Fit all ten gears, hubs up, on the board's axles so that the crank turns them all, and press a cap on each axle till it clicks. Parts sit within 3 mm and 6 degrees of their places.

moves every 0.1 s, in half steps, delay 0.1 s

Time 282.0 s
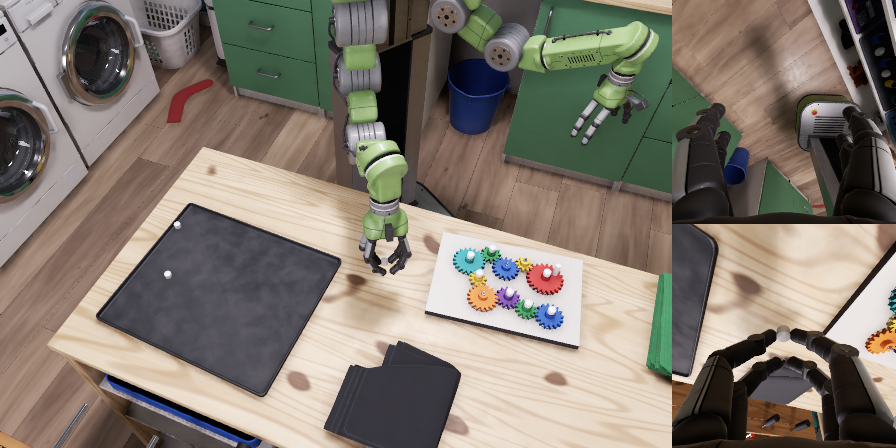C551 R515758432503597474599500514013t518485646i518514646m482511646r482490645e506742510 L662762538500600500414500450126t518574647i518426647m482426647r482574647e602726578

R583498509500480500500
R583498509500480498500
R583500509500480498500
R584498508500480498500
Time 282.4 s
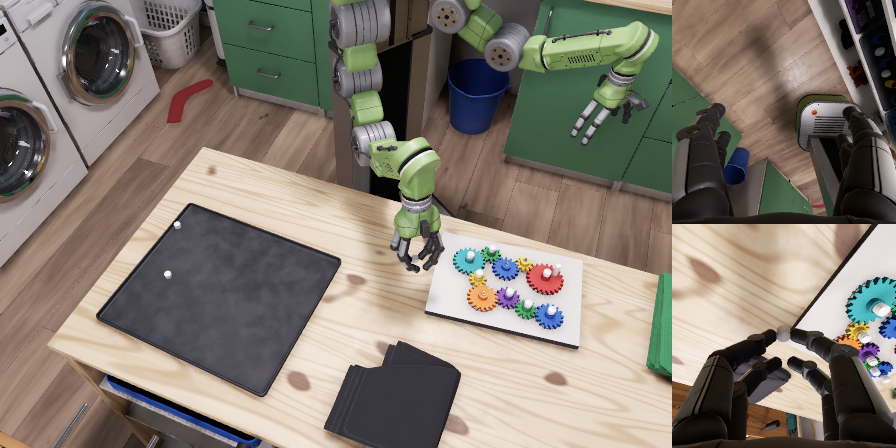C551 R533758433506597475596501527013t518485646i518514646m482511646r482490645e511742510 L662762538500600500414500450126t518574647i518426647m482426647r482574647e602726578

R584498508500480498500
R583498509500482498500
R583498509500482500500
R583498509500480500500
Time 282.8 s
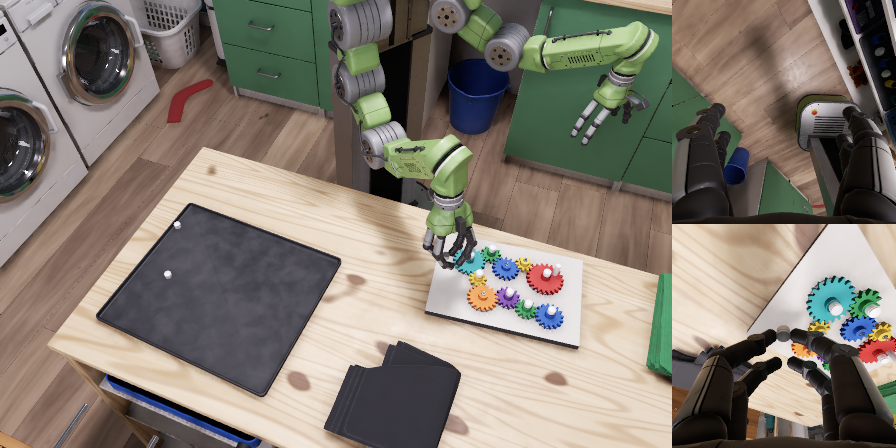C551 R550758435510597476592501540013t518485646i518514646m482511646r482490645e517741507 L662762538500600500414500450126t518574647i518426647m482426647r482574647e602726578

R583498509500480498500
R583500509500480498500
R583502509500482498500
R581506509500482498500
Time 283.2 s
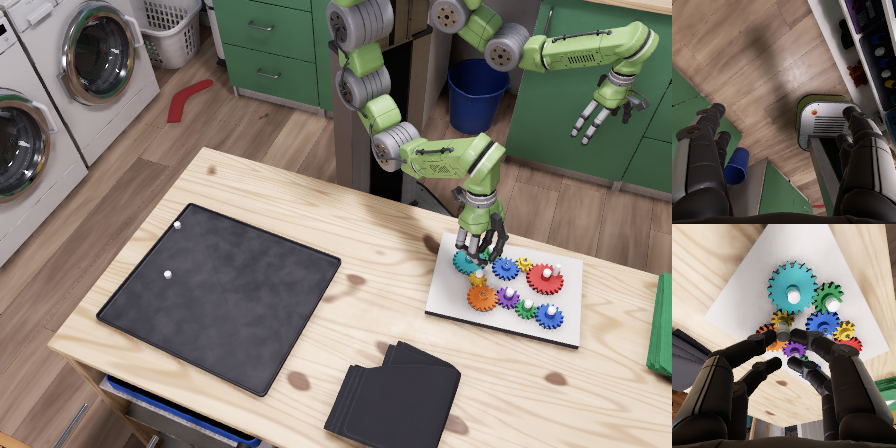C551 R568758436513597478585501552013t518485646i518514646m482511646r482490645e524740504 L662762538500600500414500450126t518574647i518426647m482426647r482574647e602726578

R576514508500482498500
R564522506500484498500
R550528506500488498500
R527528506500492498500
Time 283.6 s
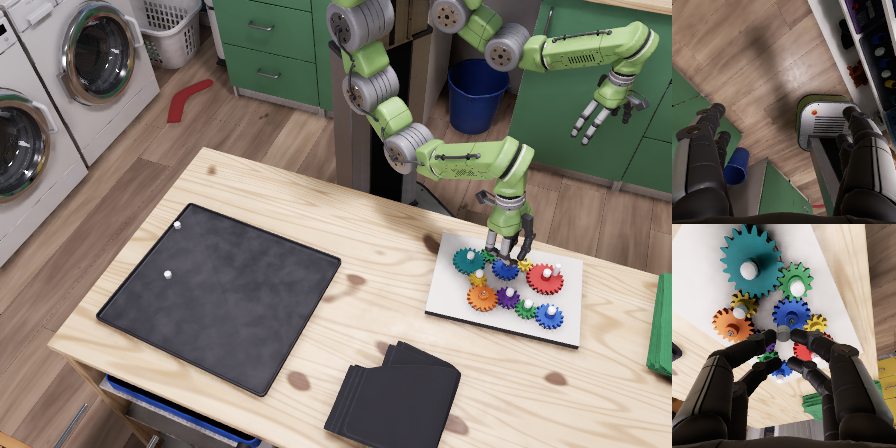C551 R583762437515597480579500562013t518485646i518514646m482511646r482490645e531739502 L662762538500600500414500450126t518574647i518426647m482426647r482574647e602726578

R511520502
R500510500
hold
hold
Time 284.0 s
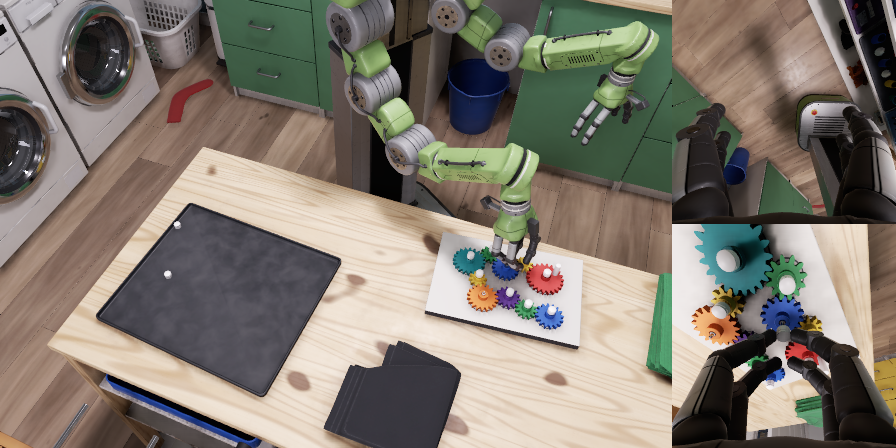C551 R586766437516597480577500564013t518485646i518514646m482511646r482490645e532741502 L662762538500600500414500450126t518574647i518426647m482426647r482574647e602726578

hold
R498500502
hold
hold
hold
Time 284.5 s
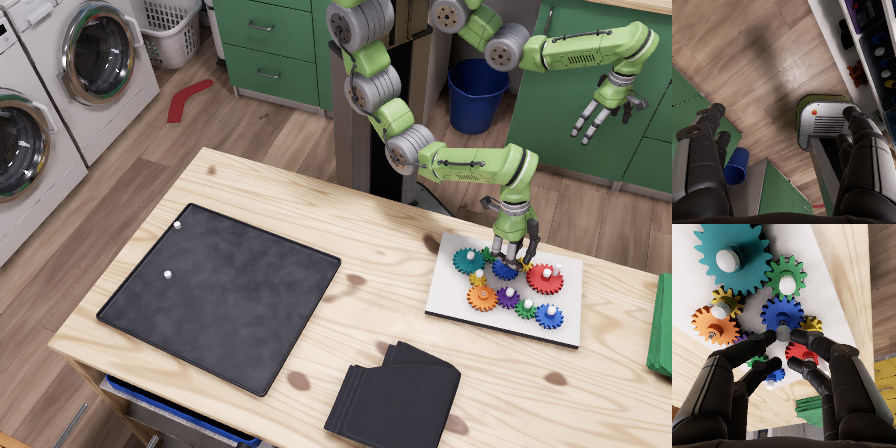C551 R586766438516597480577500564013t518485646i518514646m482511646r482490645e532741503 L662762538500600500414500450126t518574647i518426647m482426647r482574647e602726578

hold
hold
R496498501
hold
R496498501
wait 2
R498506500
R500512498
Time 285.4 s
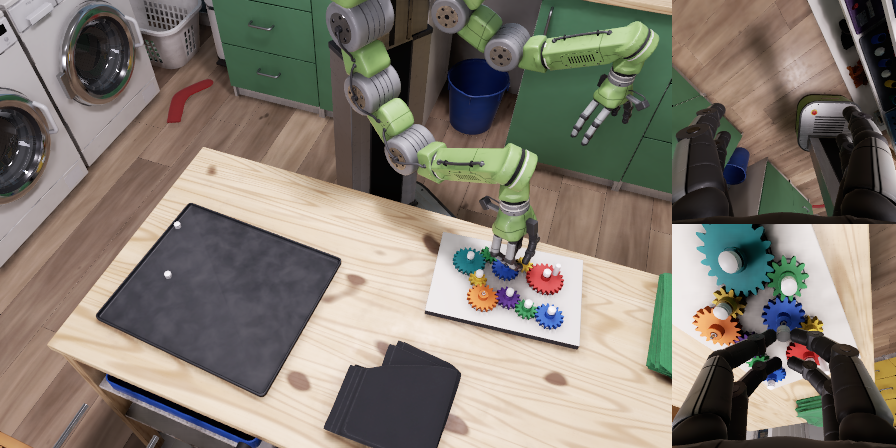C551 R586766437516597480577500564013t518485646i518514646m482511646r482490645e532741503 L662762538500600500414500450126t518574647i518426647m482426647r482574647e602726578

R498514498
R498512500
R498510502
R498508502
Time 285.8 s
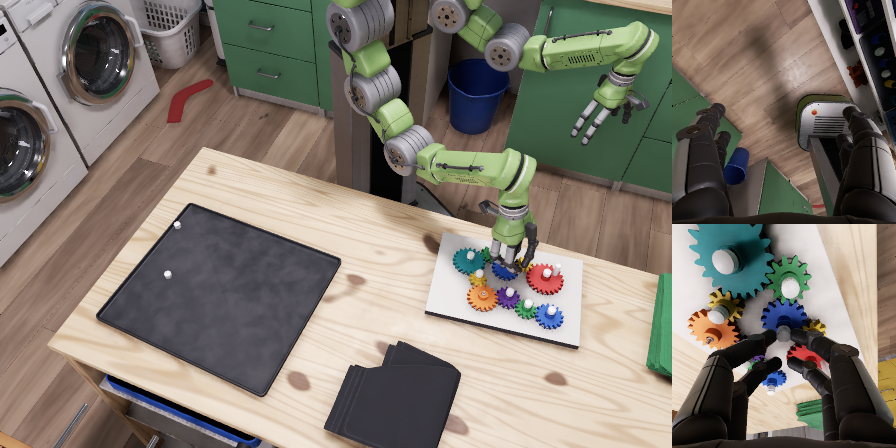C551 R586769437516597480577500564013t518485646i518514646m482511646r482490645e532742503 L662762538500600500414500450126t518574647i518426647m482426647r482574647e602726578

Ri500496499
hold
hold
Rt500501500i500498499
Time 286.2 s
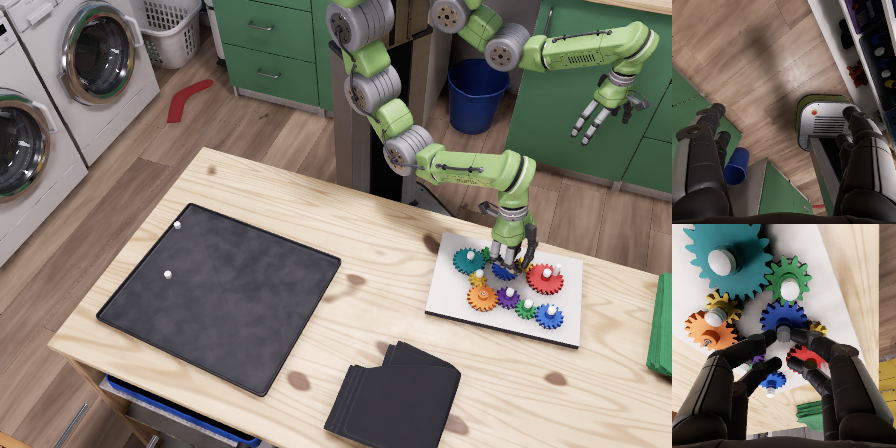C551 R586770437516597480577500564013t518486646i518514646m482511646r482490645e531743503 L662762538500600500414500450126t518574647i518426647m482426647r482574647e602726578

Rt500499500i500501500
Rm500501500r500499500
Rt500498500i500502500m500502500r500498500
Rt500497500i500502500m500503500r500497500
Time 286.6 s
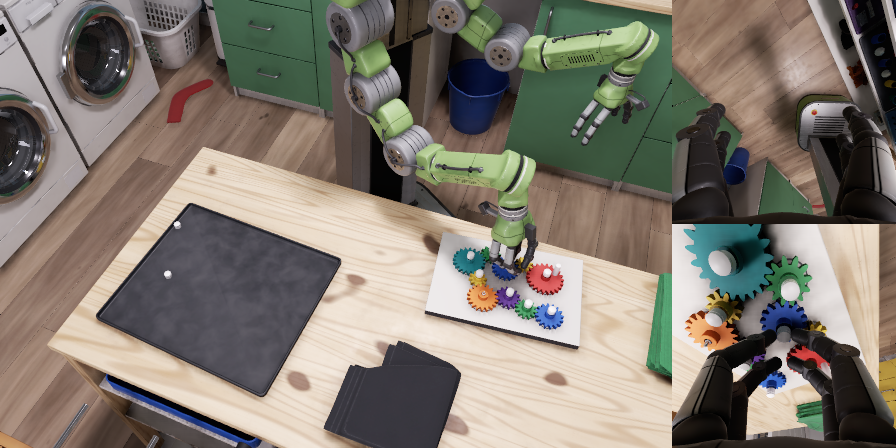C551 R586770437516597480577500564015t518485646i518516646m482511646r482489645e531743503 L662762538500600500414500450126t518574647i518426647m482426647r482574647e602726578

Ri500503500m500503500r500497500
Ri500502500m500505501r500495501
Rr500495501
R498494500
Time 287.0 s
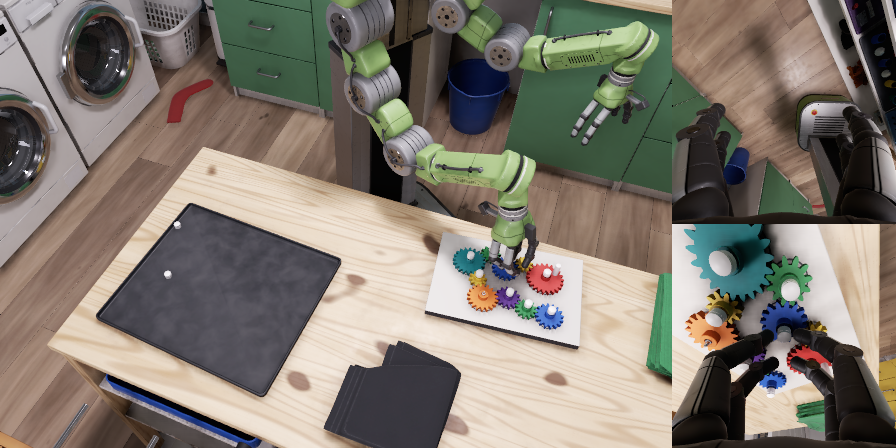C551 R586770437516597480577500564021t518482646i518518646m482516646r482485646e531743503 L662762538500600500414500450126t518574647i518426647m482426647r482574647e602726578

R498486500m500502500
R498482500t500502500i500499500m500499500r500500501
R498484500t500504499i500493498m500493498r500506498
R498488502t500501500i500498500m500498500r500502500
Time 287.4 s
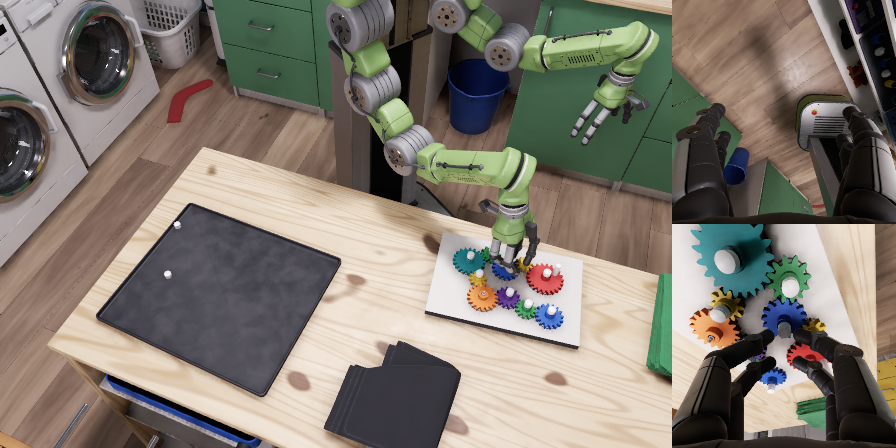C551 R585767437516597480577500564019t518483646i518518646m482517646r482483647e532742503 L662762538500600500414500450126t518574647i518426647m482426647r482574647e602726578

R498492502t500503501i500496501m500496501r500504501
Rt500503501i500497501m500497501r500503501
R498502500t500504500i500496500m500496500r500505500
R498508500t500505500i500494500m500495500r500506500
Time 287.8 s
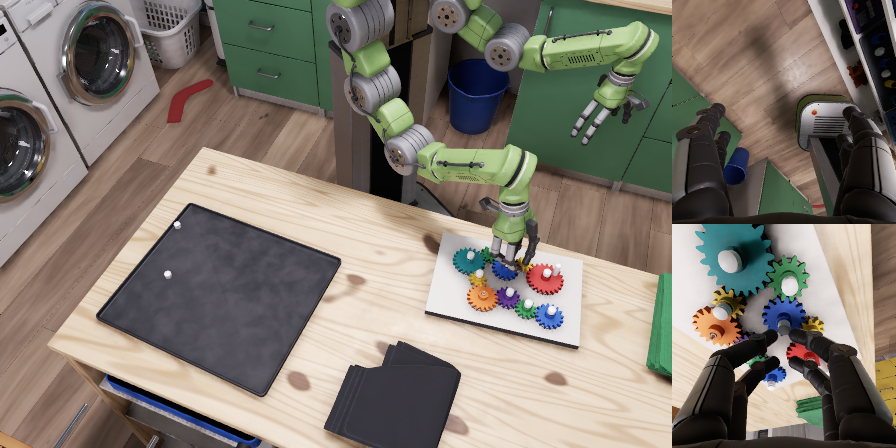C551 R586766437516597480577500564010t518487647i518513647m482512647r482488647e532741503 L662762538500600500414500450126t518574647i518426647m482426647r482574647e602726578

R498514500t500505500i500495500m500495500r500505500
R498516502t500505500i500495500m500495500r500505500
R498518502t500501499i500497499m500498499r500503499
R498520500t500506497i500491496m500492496r500508496
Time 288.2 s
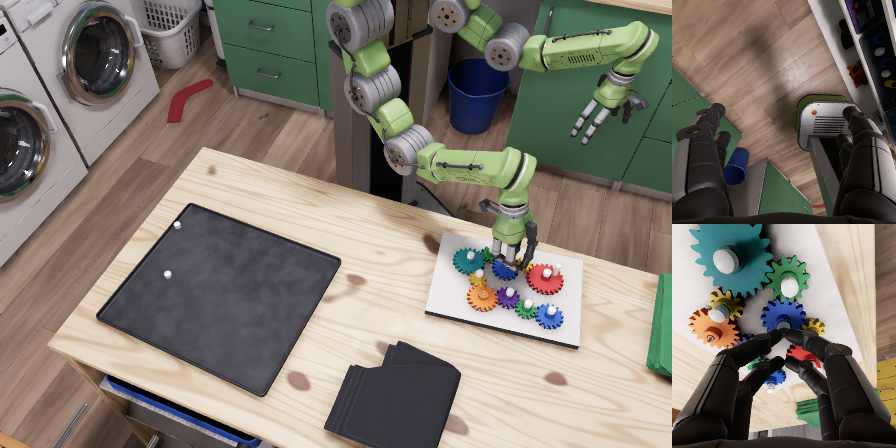C551 R586768437517597480577500564003t518491647i518510647m482507647r482493647e532742503 L662762538500600500414500450126t518574647i518426647m482426647r482574647e602726578

hold
hold
hold
R496502501t500503499i500496499m500497499r500503499
R496486501t500499500i500499500m500500501r500500501
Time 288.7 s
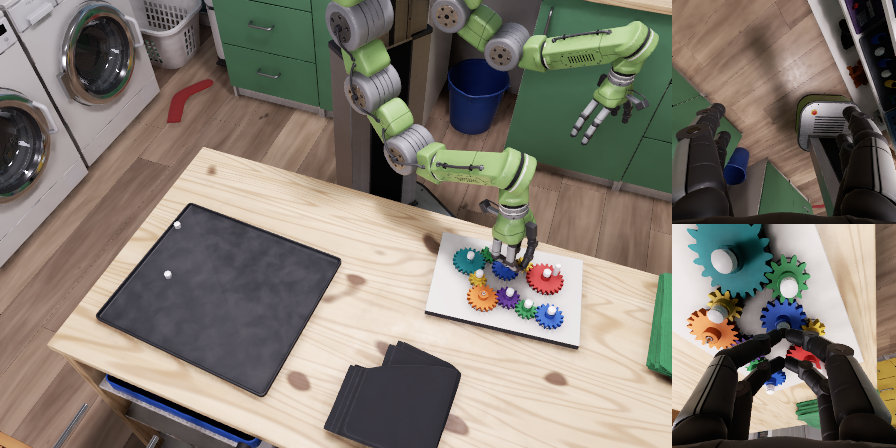C551 R586768437517597480577500564003t518491646i518510646m482506646r482494646e532742503 L662762538500600500414500450126t518574647i518426647m482426647r482574647e602726578

R496472501i500501500m500501500r500499500
R488460502498502500500t500497500i500501499m500501499r500499499
R460460505498508500500t500494500i500506500m500507499r500492499
R430464505500516500500t500491500i500509500m500511500r500489500
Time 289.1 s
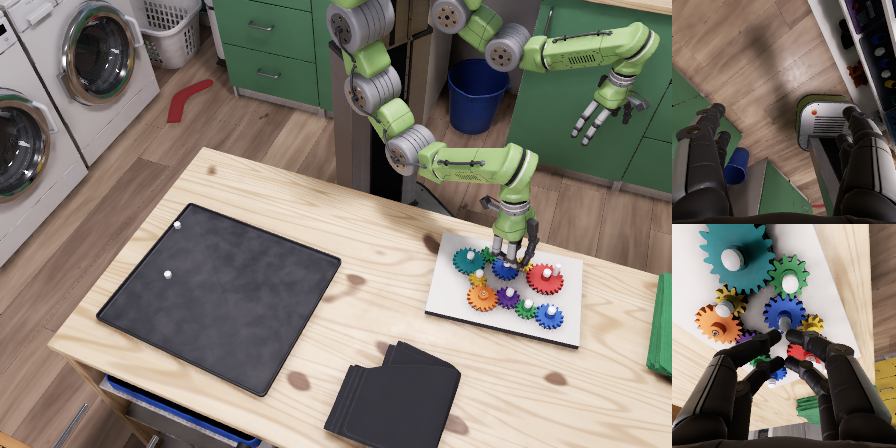C551 R585764437516597480577500563005t518490646i518510646m482508646r482493646e532740502 L662762538500600500414500450126t518574647i518426647m482426647r482574647e602726578

R403474504500522500500i500507501r500490501
R389486504500526500500
R383496503502528500500
R383500505502528502500
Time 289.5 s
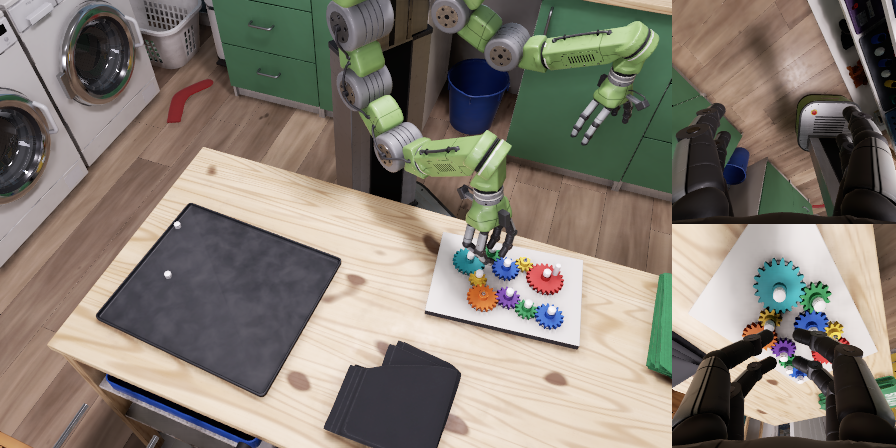C551 R567758438514596477585500552021t518481646i518518646m482518646r482482647e524741506 L662762538500600500414500450126t518574647i518426647m482426647r482574647e602726578

R383500505500528502500i500501500r500499500
R383500505500528502500
R381500505500528502500
R381500505502528502500
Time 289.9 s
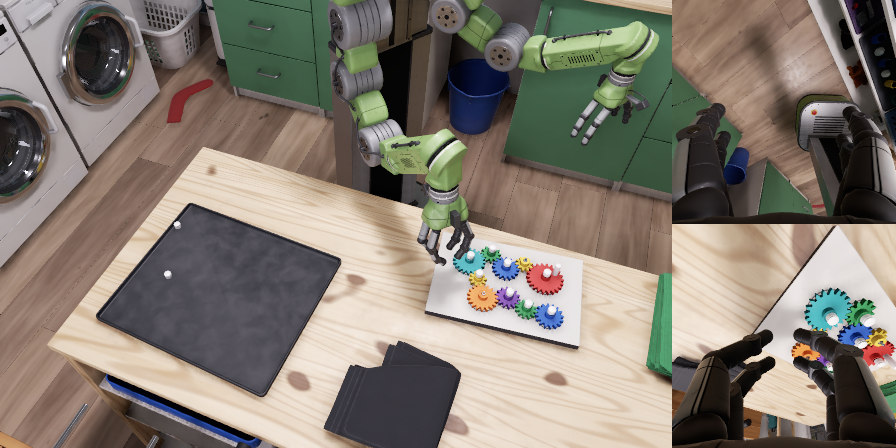C551 R544758439509596475594500534022t518481646i518519647m482519646r482481647e514743512 L662762538500600500414500450126t518574647i518426647m482426647r482574647e602726578

R381500505500528502500
R384500507500528502500
R384500507500528502500
R382500507500528502500
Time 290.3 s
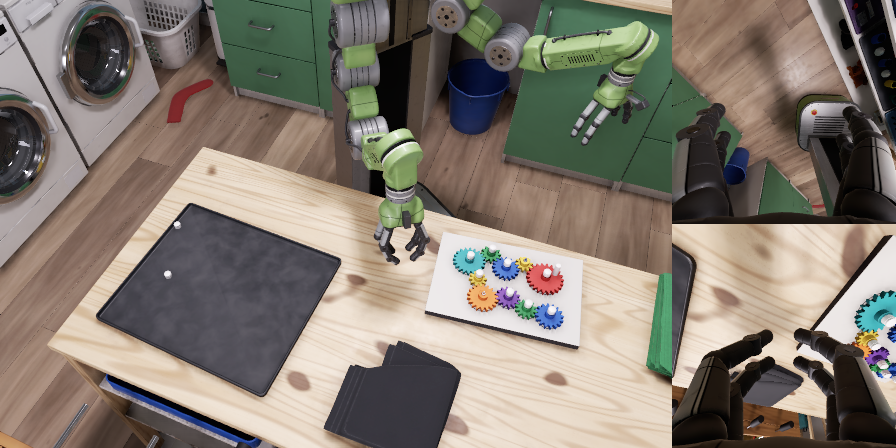C551 R520758440505597474599500516022t518481646i518519647m482519646r482481647e507743517 L662762538500600500414500450126t518574647i518426647m482426647r482574647e602726578

R381500505500528502500
R382500507500530502500
R382500507500530502500
R382500507500528502500
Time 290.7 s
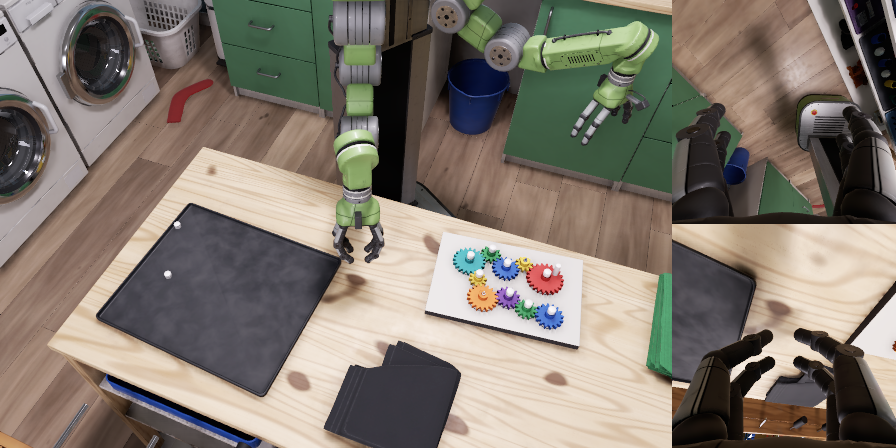C551 R496758441499597474600499496022t518481646i518519647m482519646r482481647e502743519 L662762538500600500414500450126t518574647i518426647m482426647r482574647e602726578

R384500507500528502500
R384500509500528502500
R382500509500528502500
R382498509500528502500
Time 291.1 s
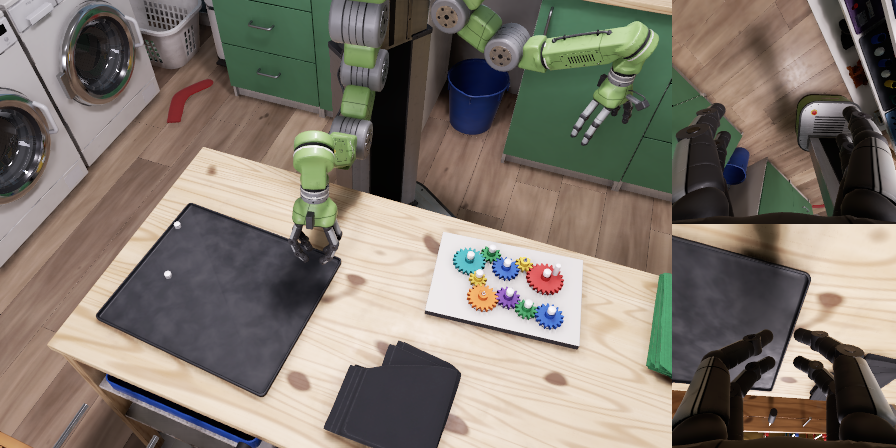C551 R472758442494597475597499476022t518481646i518519647m482519646r482481647e496743517 L662762538500600500414500450126t518574647i518426647m482426647r482574647e602726578

R384498509500528502500
R384498507500528502500
R384498507500528502500
R384498509500528502500
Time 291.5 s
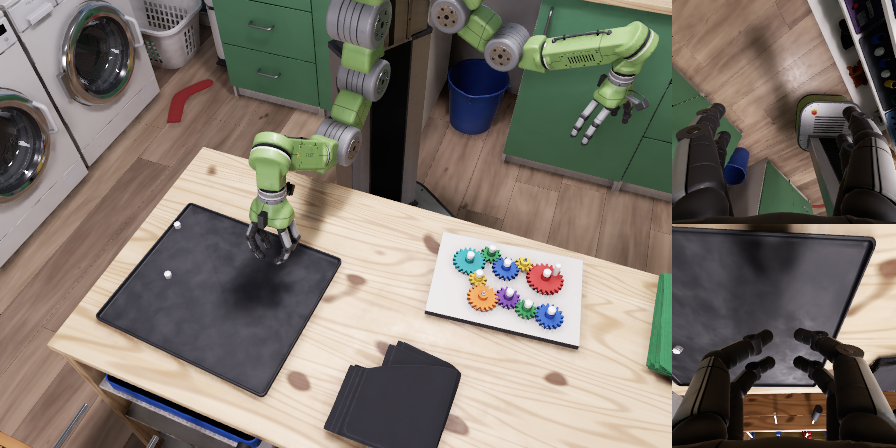C551 R448758444490597477591500458022t518481646i518519647m482519646r482481647e488742512 L662762538500600500414500450126t518574647i518426647m482426647r482574647e602726578

R384498511498528502500
R382498511498528502500
R384498511498528502500
R384498509500528502500
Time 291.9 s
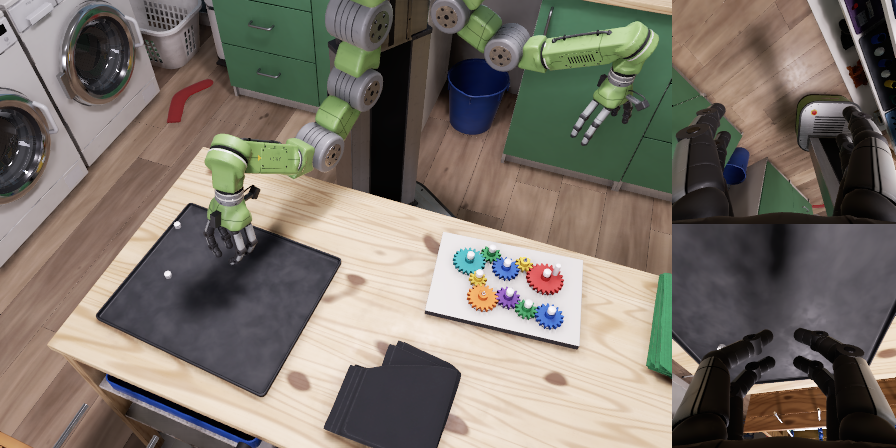C551 R424758445485597479581500441022t518481646i518519647m482519646r482481647e476740506 L662762538500600500414500450126t518574647i518426647m482426647r482574647e602726578

R384500509500528502500
R386506511498528502500
R394520511498526502500
R406534509498522502500
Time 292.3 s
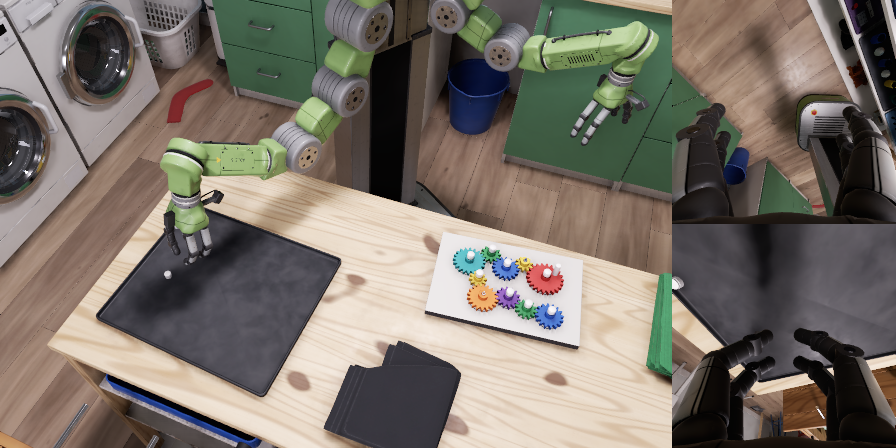C551 R400759447482597483568500426022t518481646i518519647m482519646r482481647e463735502 L662762538500600500414500450126t518574647i518426647m482426647r482574647e602726578

R434544507498516502500
R460548505498510502500
R482540503498506502500
R494526501
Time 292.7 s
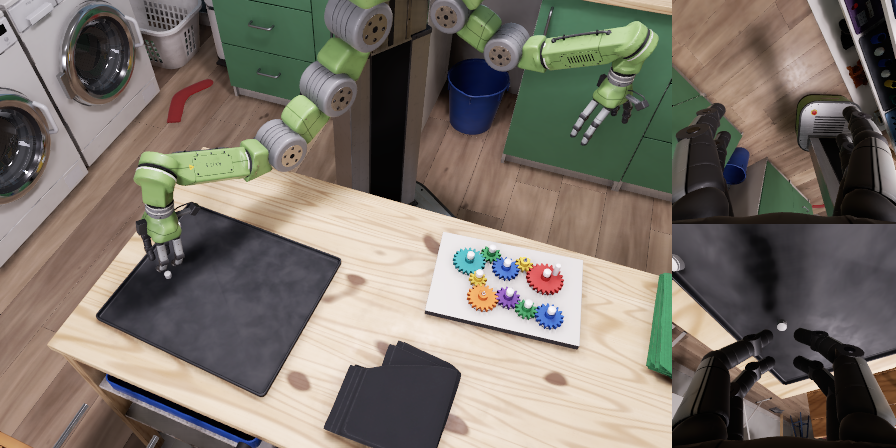C551 R385768448480597486559500419022t518481646i518519647m482519646r482481647e456732501 L662762538500600500414500450126t518574647i518426647m482426647r482574647e602726578

R500514502
hold
hold
hold
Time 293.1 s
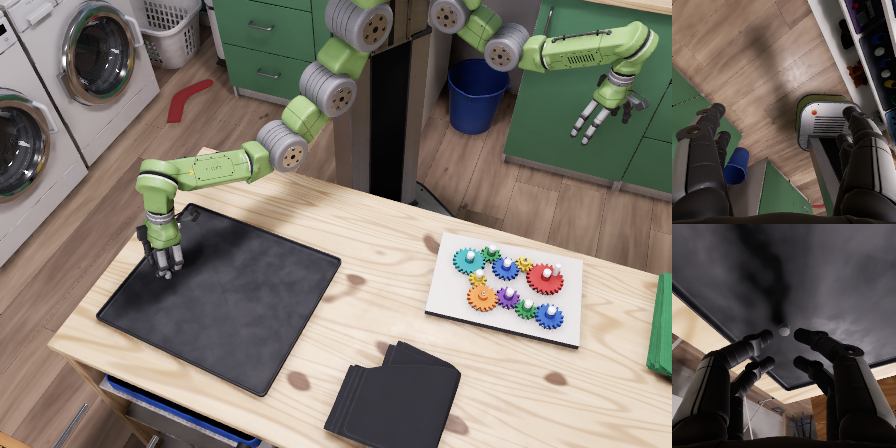C551 R384772448479597485558500418022t518481646i518519647m482519646r482481647e456733502 L662762538500600500414500450126t518574647i518426647m482426647r482574647e602726578

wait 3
R503496504
hold
R502498502
hold
hold
R489512494
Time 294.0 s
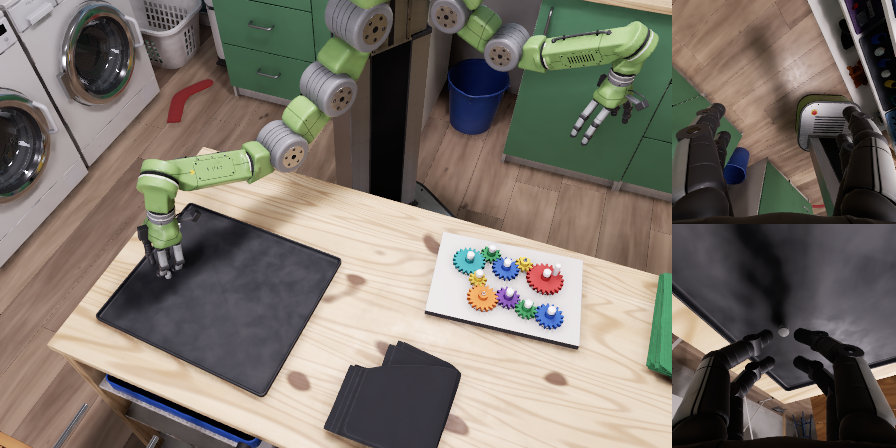C551 R385772448479597485558500418022t518481646i518519647m482519646r482481647e457733502 L662762538500600500414500450126t518574647i518426647m482426647r482574647e602726578

R480524487
R482532489
R489530494t500502500i500497500m500498500r500503500
R496522499t500504500i500495500m500496500r500505500
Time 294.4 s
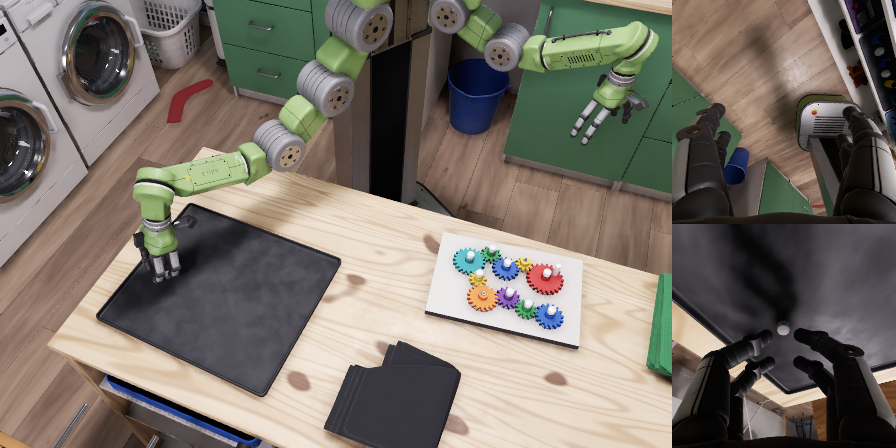C551 R382776446479597486558500418022t518481646i518519647m482519646r482481647e455732501 L662762538500600500414500450126t518574647i518426647m482426647r482574647e602726578

R500516502r500505500
Rt500504500i500496500m500496500r500504500
Rt500501500i500497499m500497499r500504499
Ri500497499
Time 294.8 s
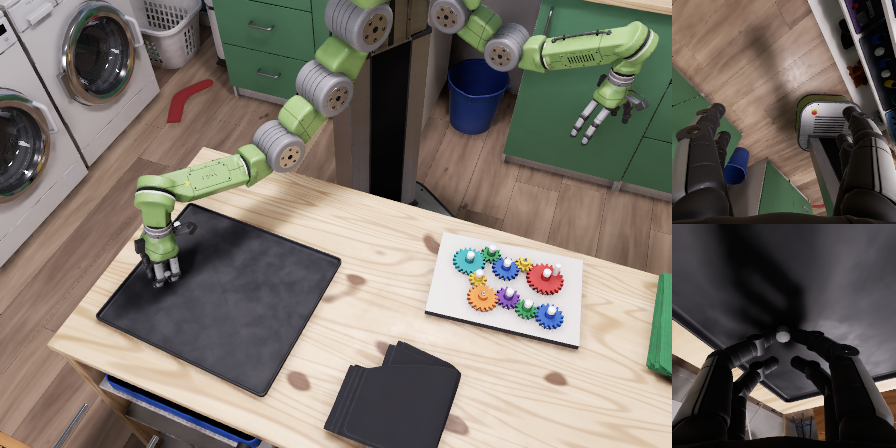C551 R381780446479597485558500418014t518485646i518515647m482515646r482486647e455732501 L662762538500600500414500450126t518574647i518426647m482426647r482574647e602726578

Rt500502500i500496499m500498500r500503499
Rm500498500
R500496502
R500494502
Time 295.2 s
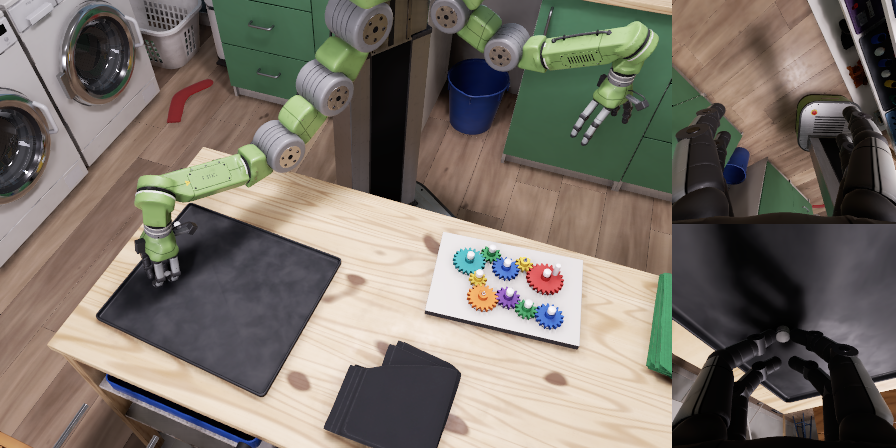C551 R381780446479597485557500418013t518485647i518514646m482512646r482489646e455732501 L662762538500600500414500450126t518574647i518426647m482426647r482574647e602726578

R500488502
R500480502
R500466502
R504450501
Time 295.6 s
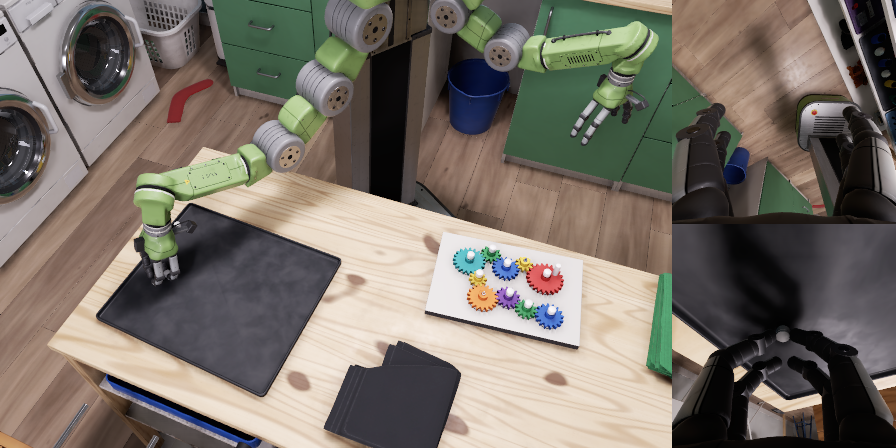C551 R381778446479597485557500418013t518485647i518514647m482511646r482490646e455732501 L662762538500600500414500450126t518574647i518426647m482426647r482574647e602726578

R514434500500496500500
R526424498500494500500
R546430494500490500500
R563444492500486500500
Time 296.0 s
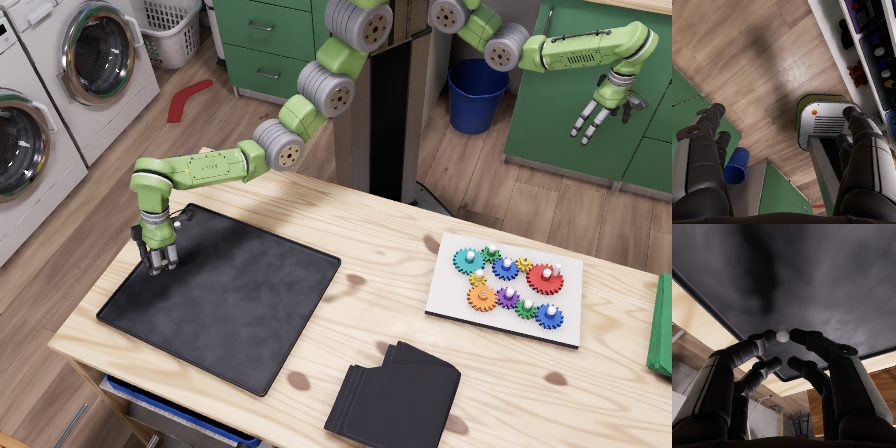C551 R384766445479596485559500419013t518485647i518514647m482511646r482490646e455730500 L662762538500600500414500450126t518574647i518426647m482426647r482574647e602726578

R577464489502482500500
R583480486502480498500
R587492488502480498500
R587496488500480498500
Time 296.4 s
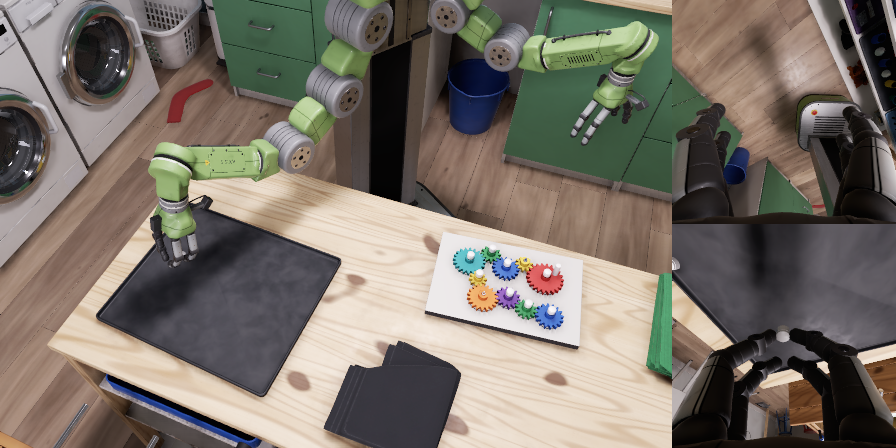C551 R398758443480596482568501427013t518485647i518514647m482511646r482490646e462733500 L662762538500600500414500450126t518574647i518426647m482426647r482574647e602726578

R589498487500480498500
R587500488500480498500
R589500489502480498500
R589500489502480498500
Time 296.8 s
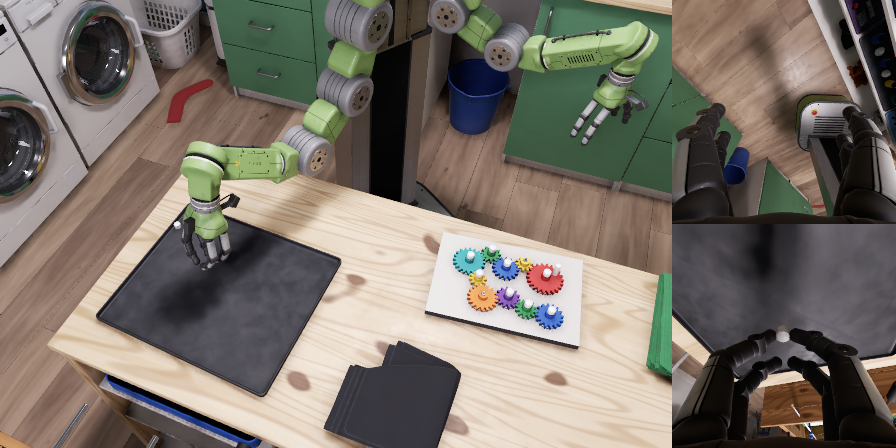C551 R416757440483596479578500437013t518485647i518514647m482511646r482490646e471737501 L662762538500600500414500450126t518574647i518426647m482426647r482574647e602726578

R587498488500480500500
R587500488500480500500
R587500490502480498500
R587500490502480498500
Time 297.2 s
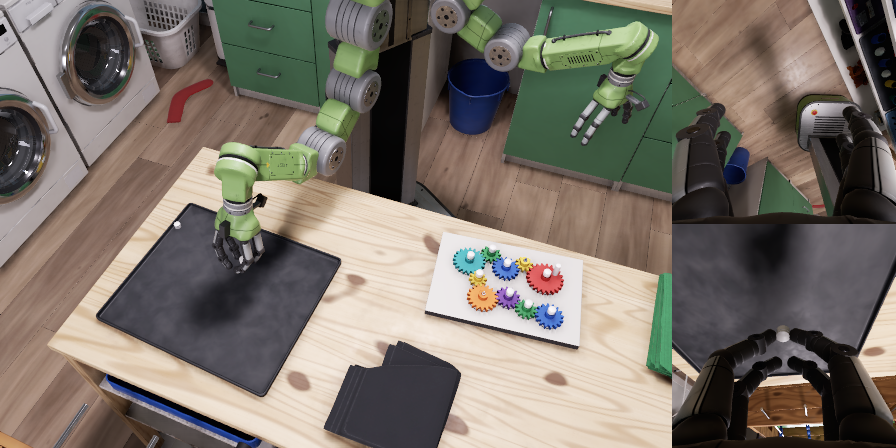C551 R434758437486596478586501448013t518485647i518514647m482511646r482490646e480740503 L662762538500600500414500450126t518574647i518426647m482426647r482574647e602726578

R587500490500480498500
R587500490500480498500
R587498488500480498500
R585498488500480500500
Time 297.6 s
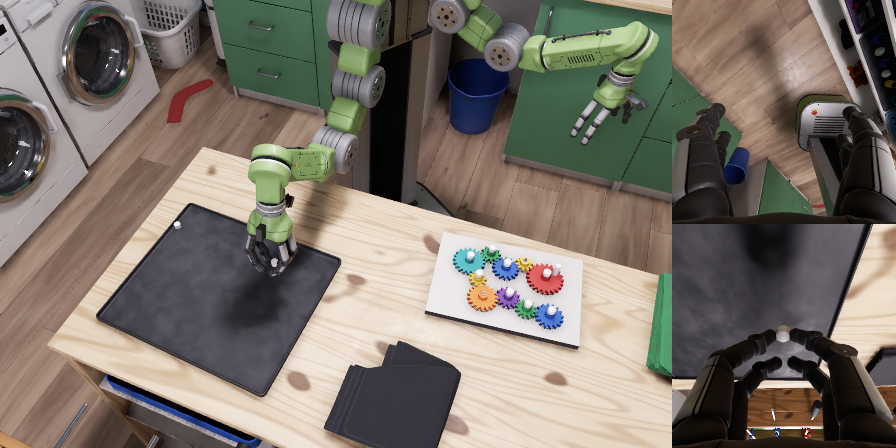C551 R452758434489597476592500461013t518485647i518514646m482511646r482490646e488741505 L662762538500600500414500450126t518574647i518426647m482426647r482574647e602726578

R586500490500480500500
R586498490500480498500
R586498490500480498500
R587500490500480498500
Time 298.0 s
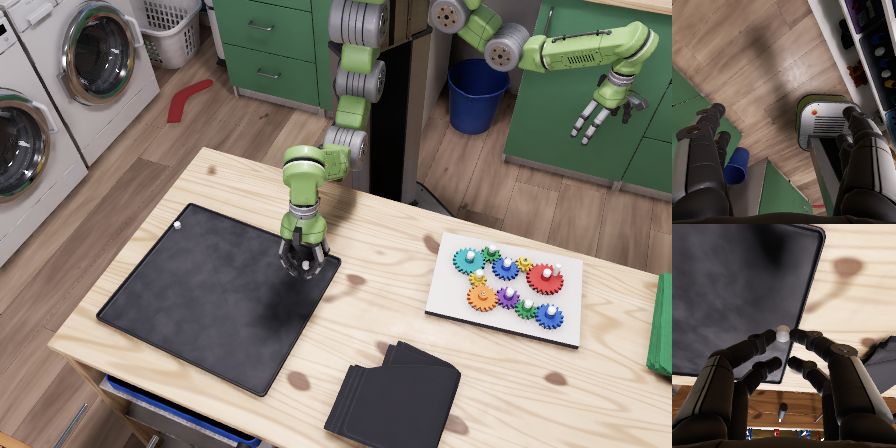C551 R470758432493597475597501474013t518485647i518514646m482511646r482490646e494742507 L662762538500600500414500450126t518574647i518426647m482426647r482574647e602726578

R587500490500482498500
R585498488500482498500
R585498488500480500500
R586498490500480500500
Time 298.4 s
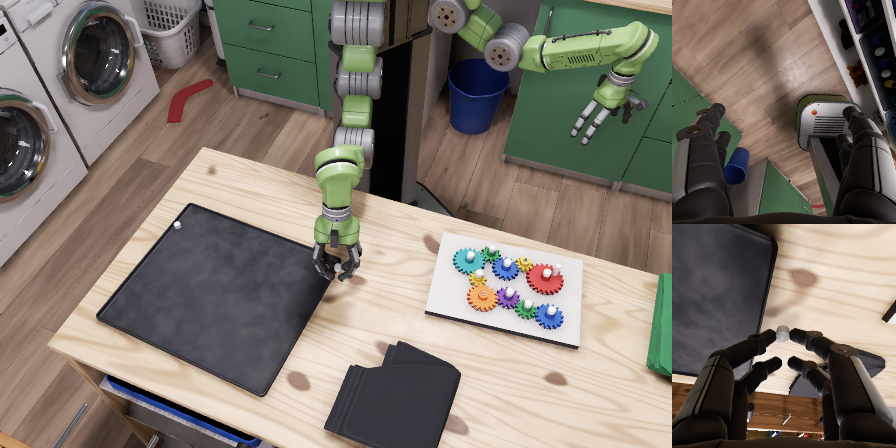C551 R489758429496597474599500487013t518485647i518514646m482511646r482490646e499742507 L662762538500600500414500450126t518574647i518426647m482426647r482574647e602726578

R586498490500480498500
R586498490500480498500
R586498490500480498500
R586500490500480498500
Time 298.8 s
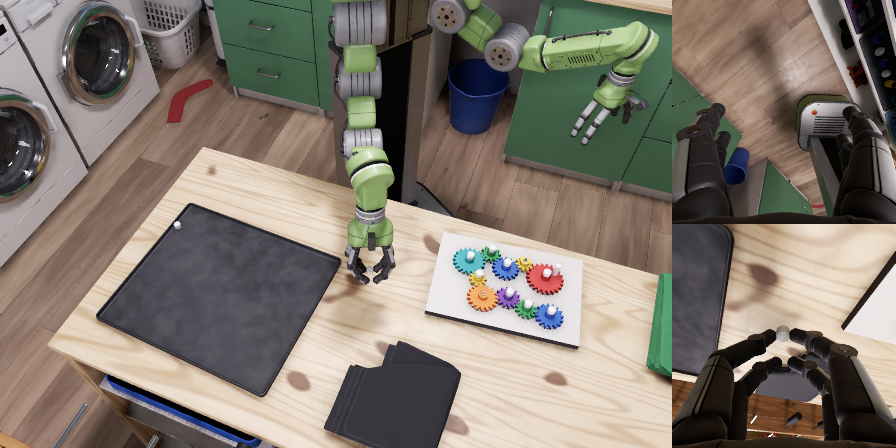C551 R506758426500597474600501502013t518485647i518514646m482511646r482490646e505742505 L662762538500600500414500450126t518574647i518426647m482426647r482574647e602726578

R586498490500480498500
R586498490500480498500
R586498490500480498500
R586498492500480500500
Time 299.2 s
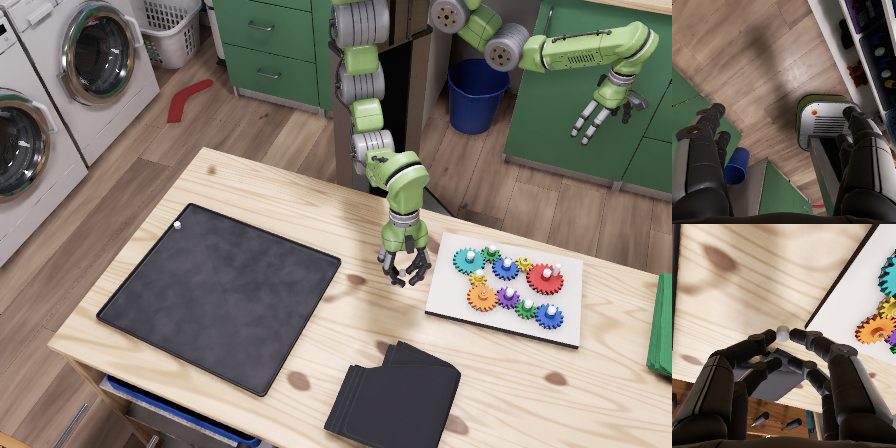C551 R525758424504597475599500516013t518485647i518514646m482511646r482490646e510741502 L662762538500600500414500450126t518574647i518426647m482426647r482574647e602726578

R586498492500480500500
R586498490498480498500
R586498490498480498500
R586500490500480498500
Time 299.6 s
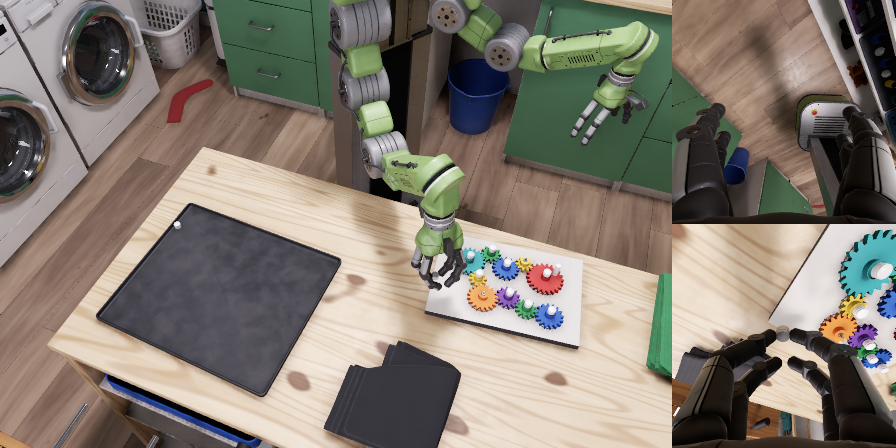C551 R543758421507597476596501530013t518485647i518514647m482511646r482490646e517740497 L662762538500600500414500450126t518574647i518426647m482426647r482574647e602726578

R584506490500482498500
R582512491500482498500
R570522493498484498500
R552528495498486498500
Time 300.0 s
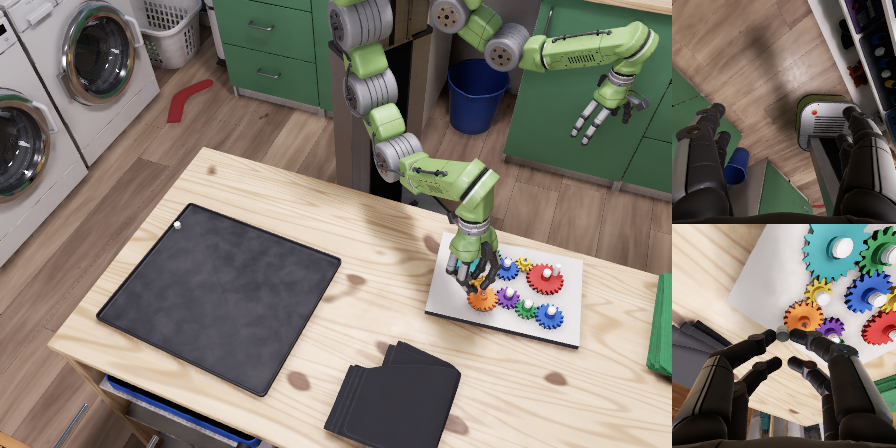C551 R561760419510597477591500542013t518485647i518514647m482511646r482490646e525738493 L662762538500600500414500450126t518574647i518426647m482426647r482574647e602726578

R530528499
R512522500
hold
R498504502
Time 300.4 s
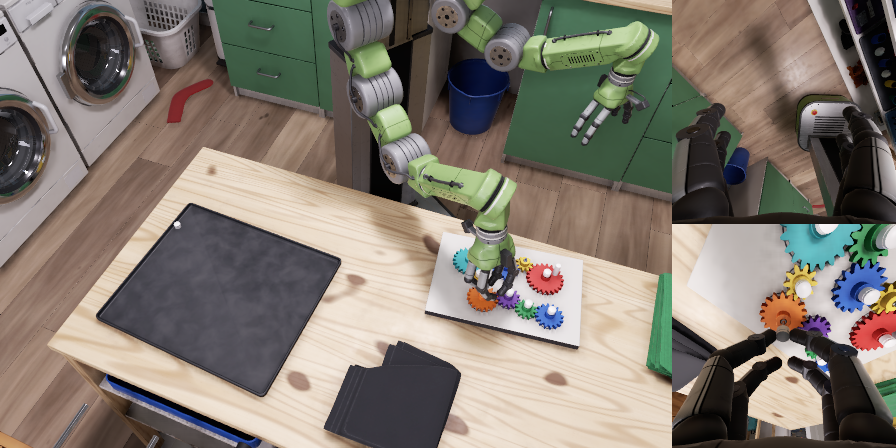C551 R569765418512597477588500548013t518485647i518514647m482511646r482490646e528739493 L662762538500600500414500450126t518574647i518426647m482426647r482574647e602726579

hold
Re495472507
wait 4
R496498501
hold
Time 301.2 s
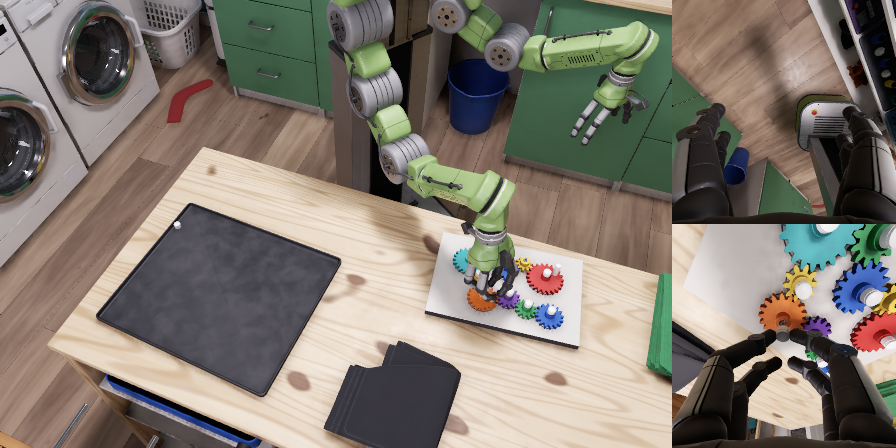C551 R569766418512597477588500548013t518485647i518514646m482511646r482490646e528739493 L662762538500600500414500450126t518574647i518426647m482426647r482574647e602726578

hold
hold
R498504500
R500510500
R500514500
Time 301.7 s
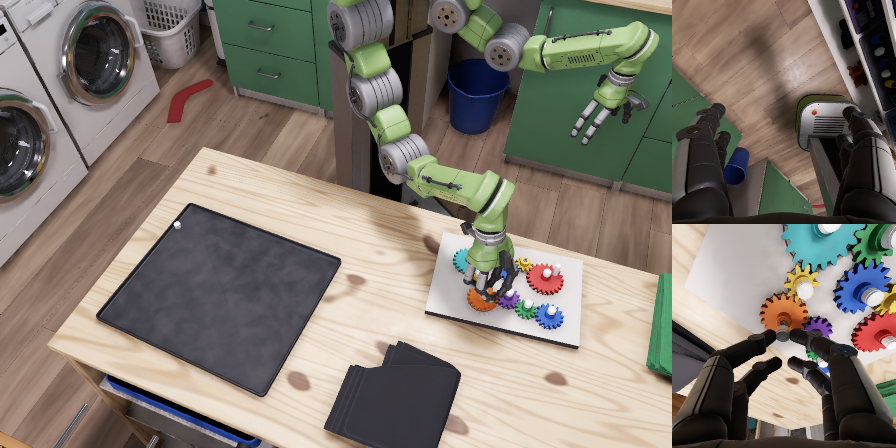C551 R568766418512597477588500548013t518485647i518514646m482511646r482490646e527739493 L662762538500600500414500450126t518574647i518426647m482426647r482574647e602726578

R500514502500498500500
R498510502
R498508502
hold
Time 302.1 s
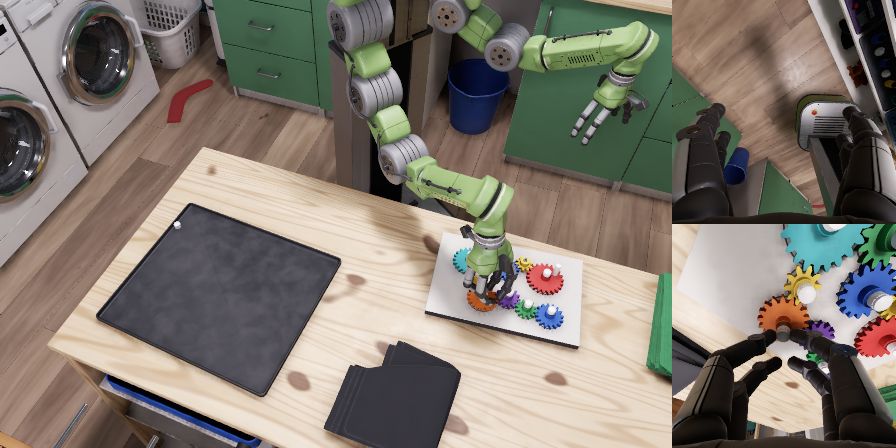C551 R569769418512597478588500548013t518485647i518514647m482511646r482490646e527740494 L662762538500600500414500450126t518574647i518426647m482426647r482574647e602726578

hold
hold
Ri500499500
Rt500499500i500499500
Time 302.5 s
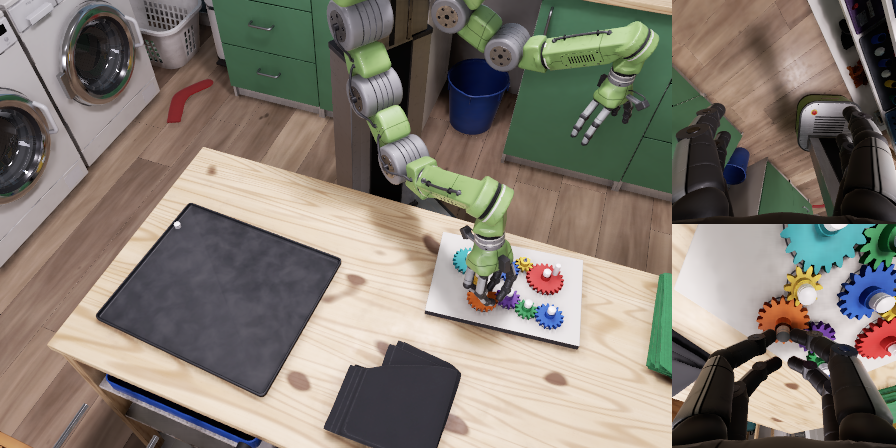C551 R569770418512597477588500548013t518485647i518514647m482511646r482490646e527740494 L662762538500600500414500450126t518574647i518426647m482426647r482574647e602726578

Ri500501500m500501500r500499500
Rt500498500i500502500m500502500r500498500
Rt500497500i500502500m500503500r500497500
R498498500t500497500i500503500m500504500r500496500
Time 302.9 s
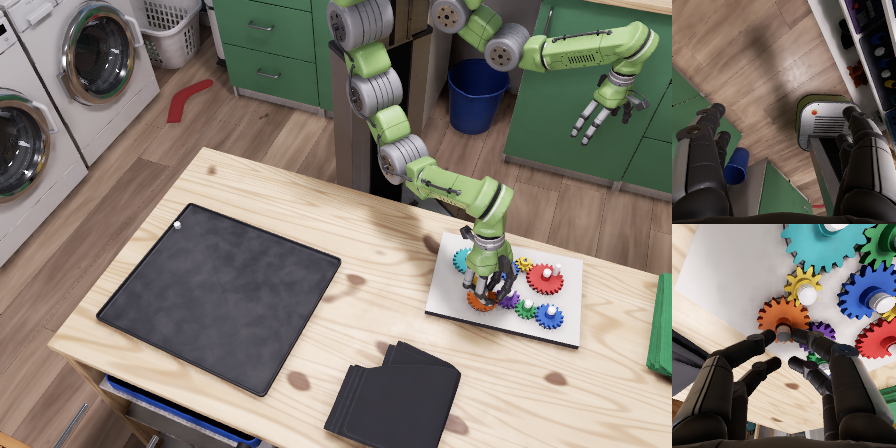C551 R568770418512597477588500548016t518483647i518516647m482513646r482489646e527740494 L662762538500600500414500450126t518574647i518426647m482426647r482574647e602726578

Ri500503500m500504501r500495501
Rm500504501r500495501
hold
Rm500502500r500497500
